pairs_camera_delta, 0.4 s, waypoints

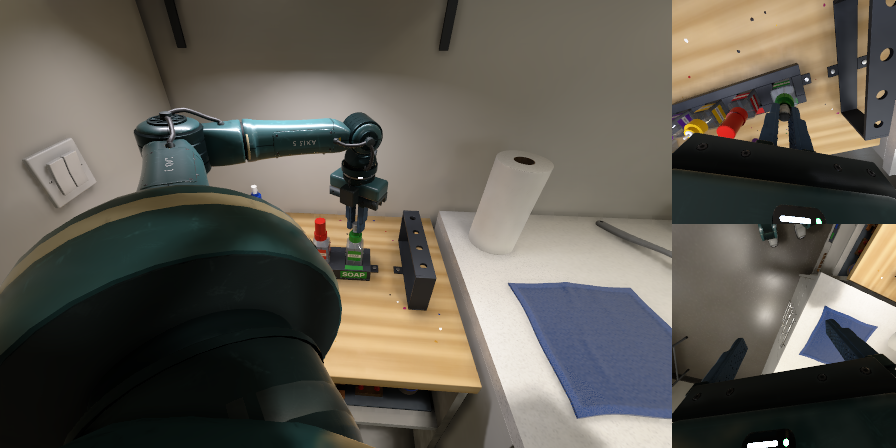R 378 140 113, 0 79 61, -50 -53 68, 110. L 45 2 655, 0 78 62, 83 35 -44, 14. Base. Head 60 38. Camera 1420, 0 -79 -61

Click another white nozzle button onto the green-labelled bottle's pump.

R: position x=+1 y=-1 z=+2 rotation rx=-0.1 ry=+0.0 rz=+0.0 | L: position x=+0 y=+11 z=+10 rotation rx=-0.3 ry=-0.1 rz=+0.2 grip=-14 | base forward=+0 left=+0 turn_left=+0.0
